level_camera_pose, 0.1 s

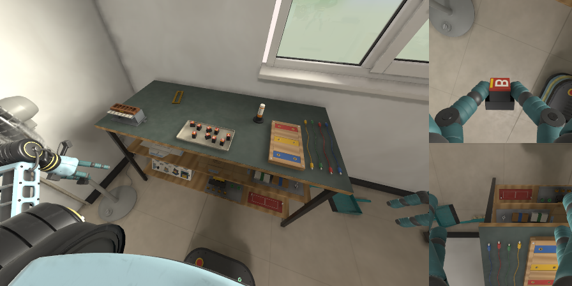R 440 309 70, 0 100 0, -95 0 30, 112, tips 19 -66 131, 19 66 131, -19 66 131, -19 -66 131. L -528 513 297, -3 96 28, 100 2 5, 112, tips 19 92 115, 19 -92 115, -19 -17 134, -19 16 134. Base. Head 17 48. Camera 1362, 0 74 67, 100 0 0
R610577267500600500405500530112t500500500i500500500m500500500r500500500 L368628324497596528600502505112t500500500i500500500m500500500r500500500 B500500500 E500500

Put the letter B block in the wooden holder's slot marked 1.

L383619334491590542598501519112m500513496r500486495
